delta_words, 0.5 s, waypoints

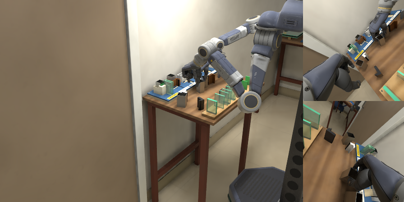R 263 814 1773, 0 100 0, -89 0 -46, 14, tips 15 26 124, 16 67 125, 7 43 72, -10 40 64, -21 39 57. L 188 703 1532, 1 100 0, 56 0 -83, 29, tips 15 -16 124, 15 -77 126, 6 -44 74, -10 -41 66, -22 -39 60. Base. Camera 880, -2 46 89, 100 3 0

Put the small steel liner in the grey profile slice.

R right 4 up 86 away 24 tipnear 2 cw 10 tipleft 1 close 14t502520494i502481494m500500495r500500495l500500496 L right 0 open 1t500500500i500500500m500500500r500500500l500500500 B500500500
